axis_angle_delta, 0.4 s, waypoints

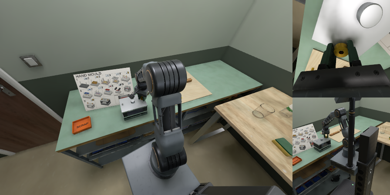R 464 -80 140, -1 1 -100, 84 54 0, 29. Base. Head -28 48. Camera 10 129 696, 59 -31 -74, -47 -88 0

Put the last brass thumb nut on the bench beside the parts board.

position: -0.1 -0.1 0.8; rotation: 0.00 0.00 1.00 5.5; gripper: 2.0
base: 0.0 0.0 0.0
